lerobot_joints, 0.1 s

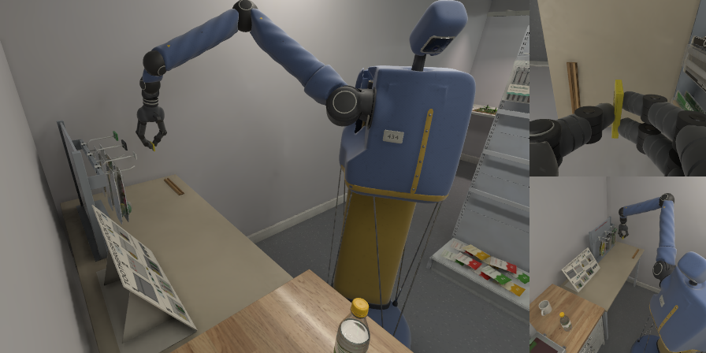R joints 26 131 -64 94 -58 21 110, 181 -1049 1154, -9 -20 -98, 79 -61 5, 2, tips 0 -13 177, 15 11 178, -15 11 178. Torso joints 748. Base. Camera 1246 -245 1582, -87 -23 -43, -26 96 2
{"j1.pos": 25.9, "j2.pos": 131.3, "j3.pos": -64.3, "j4.pos": 94.1, "j5.pos": -57.9, "j6.pos": 21.1, "j7.pos": 110.1, "grip.pos": 1, "thumb_x.pos": 0.0, "thumb_y.pos": -13.3, "thumb_z.pos": 176.6, "index_x.pos": 15.2, "index_y.pos": 11.4, "index_z.pos": 178.0, "middle_x.pos": -15.2, "middle_y.pos": 10.6, "middle_z.pos": 178.5, "t1.pos": 748.0, "forward.pos": 0.0, "left.pos": 0.0, "turn_left.pos": 0.0}

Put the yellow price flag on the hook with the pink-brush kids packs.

{"j1.pos": 22.7, "j2.pos": 130.9, "j3.pos": -57.6, "j4.pos": 93.7, "j5.pos": -61.4, "j6.pos": 22.7, "j7.pos": 112.0, "grip.pos": 0, "thumb_x.pos": 0.0, "thumb_y.pos": 1.0, "thumb_z.pos": 170.2, "index_x.pos": 15.2, "index_y.pos": 0.6, "index_z.pos": 173.8, "middle_x.pos": -15.2, "middle_y.pos": -2.0, "middle_z.pos": 173.4, "t1.pos": 748.1, "forward.pos": -0.1, "left.pos": 0.1, "turn_left.pos": 0.0}
